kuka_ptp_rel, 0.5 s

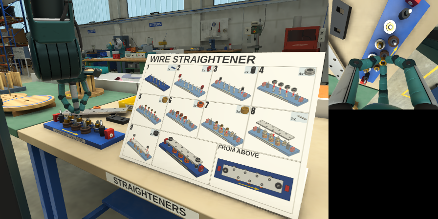R joints -103 2 105 -37 -90 -117, 66 342 93, 0 1 -100, -83 -56 0, 15, tips 0 -16 152, 13 7 152, -14 8 153. Torso joints 843. Base. Camera 134 -462 295, 28 92 -28, 95 -30 -5

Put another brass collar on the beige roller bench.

PTP_REL {A1 19.85, A2 -1.21, A3 1.14, A4 5.95, A5 8.68, A6 -13.57}
GRIP(0.4)
SET_thumb({thumb_x 0.0, thumb_y 1.5, thumb_z -0.2})
SET_index({index_x -2.2, index_y -1.1, index_z -1.3})
SET_middle({middle_x 1.2, middle_y -1.1, middle_z 0.0})
